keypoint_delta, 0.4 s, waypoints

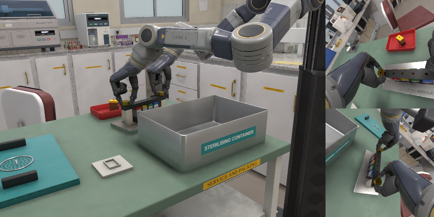R -17 250 1013, 0 100 -1, -88 0 -47, 12, tips 13 27 124, 16 63 125, 7 44 65, -10 41 58, -21 41 52. L -131 252 902, 1 100 0, 95 -1 -30, 11, tips 16 -29 124, 15 -64 125, 7 -44 64, -10 -41 57, -22 -40 52. Base. Camera 347, -1 30 95, 100 3 0

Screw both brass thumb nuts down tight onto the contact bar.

R501499498491501485507501519t504512497i502487496m500500499r500501499l500500499 L500500499483500494516499507t499488497i502512496m500499499r500499499l500499499 B500500500
